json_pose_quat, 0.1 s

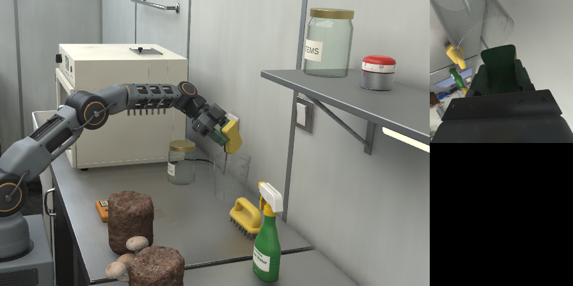R 741 103 1109, 63 -49 -60, 77 50 41, 46. Camera 62 -1427 1596, 37 88 -29, 93 -37 5
{"arm": {"position": [0.741, 0.103, 1.109], "rotation": [0.446, 0.499, 0.742, -0.027], "gripper": 0.046}}

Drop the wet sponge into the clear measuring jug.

{"arm": {"position": [0.741, 0.103, 1.091], "rotation": [0.446, 0.496, 0.745, -0.025], "gripper": 0.045}}
